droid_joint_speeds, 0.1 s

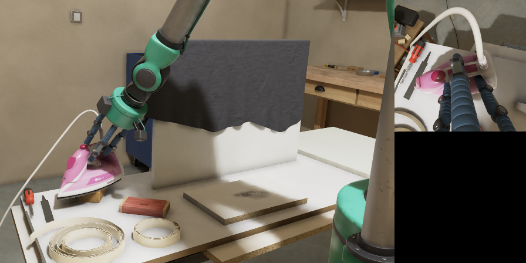R joints -23 16 36 95 -25 -5 -9, 774 334 174, 54 28 -79, 75 -58 31, 54. Torso joints 148. Camera -378 778 566, 80 -54 -26, -55 -83 5

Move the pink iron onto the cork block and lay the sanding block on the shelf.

[0.01, -0.03, -0.06, 0.09, -0.06, -0.01, 0.05, 0.58, 0.000]
